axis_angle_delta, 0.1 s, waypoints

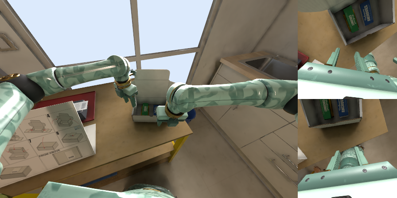R 388 -38 969, 13 13 -98, 19 -98 -11, 45. L 486 150 981, -1 -9 -100, -54 -84 8, 46. Base. Camera 141 9 1386, 68 8 -73, 11 -99 0

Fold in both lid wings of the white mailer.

right position: 0.0 0.0 0.0
left position: 0.1 0.1 0.0; rotation: 0.85 -0.41 0.32 0.3
base: 1.7 -4.1 5.6
